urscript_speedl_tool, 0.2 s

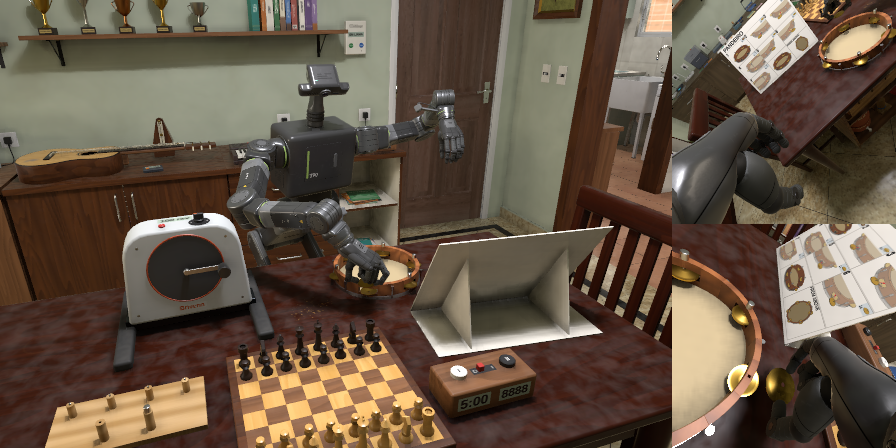R 68 627 1076, 0 100 0, 97 0 -26, 23, tips 17 21 107, 17 73 108, 7 45 63, -10 43 56, -22 42 51. L 393 440 1673, 0 100 0, -11 0 99, 52, tips 15 -14 124, 21 -80 126, 4 -80 125, -13 -81 122, -28 -83 109. Base. Camera 1450, -1 38 92, 100 2 0

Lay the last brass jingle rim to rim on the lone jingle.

speedl(in_tool([0.001, -0.004, 0.060, -0.02, -0.03, -0.02]), a=5) # right
rq_move(234) # right
set_thumb([0.000, 0.000, 0.000]) # right
set_index([0.000, 0.000, 0.000]) # right
set_middle([0.000, 0.000, 0.000]) # right
set_ring([0.000, 0.000, 0.000]) # right
set_little([0.000, 0.000, 0.000]) # right
speedl(in_tool([-0.001, 0.002, 0.000, 0.00, 0.00, 0.00]), a=5) # left
rq_move(118) # left
set_thumb([0.000, 0.000, 0.000]) # left
set_index([0.000, 0.000, 0.000]) # left
set_middle([0.000, 0.000, 0.000]) # left
set_ring([0.000, 0.000, 0.000]) # left
set_little([0.000, 0.000, 0.000]) # left
set_base([0.000, 0.000, 0.00])
